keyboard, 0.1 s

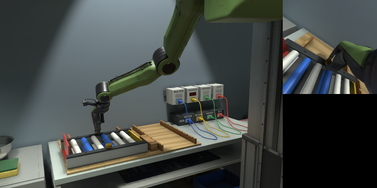R -214 358 1059, 0 100 0, -39 0 92, 9, tips 14 31 125, 16 65 126, 7 45 70, -10 41 62. Base. Camera 437, 0 18 98, 100 3 0

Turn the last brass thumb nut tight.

> x9 thumb -2 -12 2 index -2 11 3
